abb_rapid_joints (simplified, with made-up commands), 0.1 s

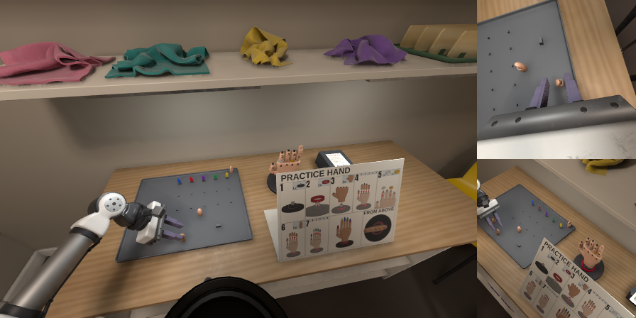R joints -103 81 95 121 65 79 75, 544 141 68, 0 -60 -80, -100 0 0, 30. Torso joints 630. Base. Camera 252 -13 629, 73 -12 -67, -16 -99 0
MoveAbsJ [-103.4,81.5,95.4,121.2,64.6,79.1,75.4], v10, fine, tool0;
g_MoveTo 30.3;
Set_torso [630.5];
Set_base [0.0,0.0,0.0];

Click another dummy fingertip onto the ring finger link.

MoveAbsJ [-103.1,81.0,96.2,120.8,65.2,79.3,76.5], v40, fine, tool0;
Set_base [-0.1,0.0,0.0];
